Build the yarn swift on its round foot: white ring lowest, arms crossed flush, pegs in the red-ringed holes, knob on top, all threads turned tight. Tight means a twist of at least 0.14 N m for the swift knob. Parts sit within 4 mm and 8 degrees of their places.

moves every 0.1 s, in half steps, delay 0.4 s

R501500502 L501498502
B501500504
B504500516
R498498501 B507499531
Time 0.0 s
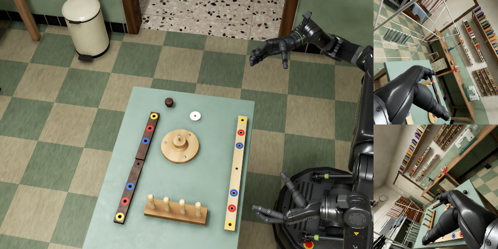C557 R562790502467505406406505533096t515488623i521606624m504606625r487607622l472604602e646845567 L547773371430506571566466567096t515512623i521394624m504394625r487393622l472396602e610833325

B510499546
B514499558
B516500567
B517500572
R498500501 B517500575
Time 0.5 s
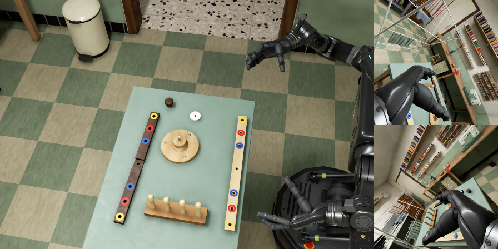C557 R557790496473505404404505527096t515488623i521606624m504606625r487607622l472604602e640845567 L550773365426505567562466571096t515512623i521394624m504394625r487393622l472396602e614833323

B516499572
B515499564
B513499556
B510500542
B506500528
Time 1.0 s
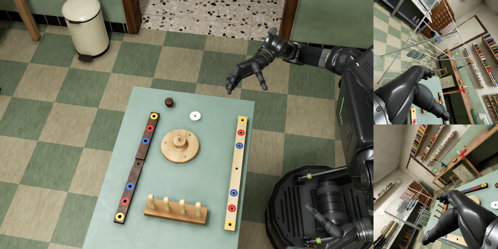C557 R539790472498505400400505502096t515488623i521606624m504606625r487607622l472604602e603845562 L565773343412506546542466584096t515512623i521394624m504394625r487393622l472396602e637833319

B503500511
hold
hold
hold
hold
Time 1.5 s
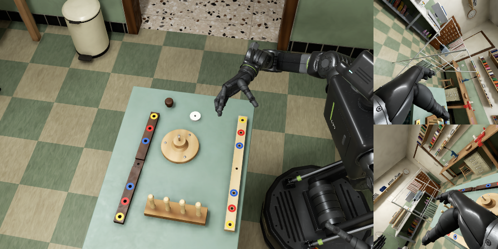C557 R531790454514505401401505486096t515488623i521606624m504606625r487607622l472604602e577845552 L577773331405506532528466590096t515512623i521394624m504394625r487393622l472396602e655833319

hold
Rm500499500
Ri498500500m500485500r500492501l500499501
Ri496500500m500453485r500462496l502480507
Ri495500500m501445465r502437471l505448498
Rm502458453r502447450l507438471
Ri498500500m502482464r502474451l505459452
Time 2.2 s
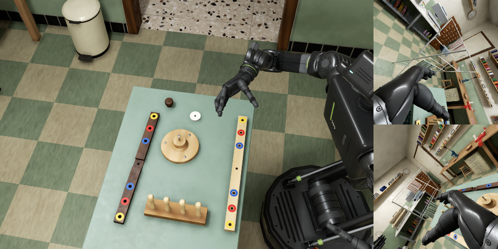C557 R531790455514505401401505487096t515488623i521606624m504606625r487607622l472604602e577845552 L578773332405506532528466590096t515512623i521394624m504394625r487393622l472396602e655833319

Rm501495483l502486462
Rm501499495r501500492l500500483
Rr501500498
Rm500500499r500500499l500501497
R502496499498498497500l501500499
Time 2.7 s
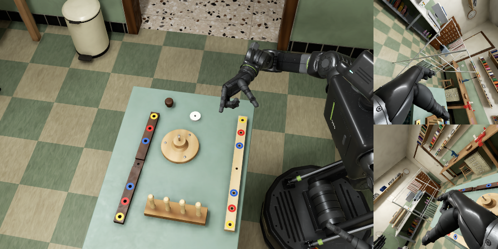C557 R531790455514505401401505487071t515488623i516604624m506544577r489540571l479538570e577845552 L578773332405506532528466590096t515512623i521394624m504394625r487393622l472396602e655833319

R507490495493494493500l501500499e497496502
R511484492486490488500e495492503
R515476490482488481500e493488505
R518470487476484473500e491486504
R521462488472480466500e490482507
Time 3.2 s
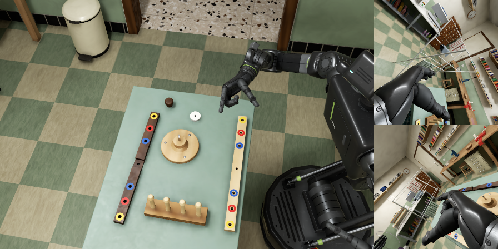C557 R532789454515504401401506486072t515488623i515605624m506544574r490540566l479539560e576845552 L578773332405506532528466590096t515512623i521394624m504394625r487393622l472396602e655833319

R522458490469476458500e490480507
R520450491465474454500e489476508
R518446495462472446500e487474509
R513444498461470437500e487472509
R505442504460468428500e487470509
